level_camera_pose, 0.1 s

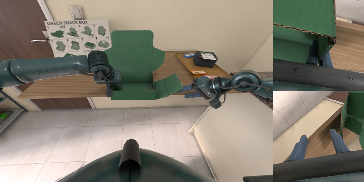R 235 333 344, -55 71 44, -79 -62 0, 54. L -123 325 400, -1 86 52, -100 0 -1, 6. Base. Camera 1261, 0 68 73, 100 0 0
R559583336445571544421438500054 L469581350499586552400500499006 B500500500

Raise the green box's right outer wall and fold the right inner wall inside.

R554575337448573544419442500054 L469583350499586551400500498000
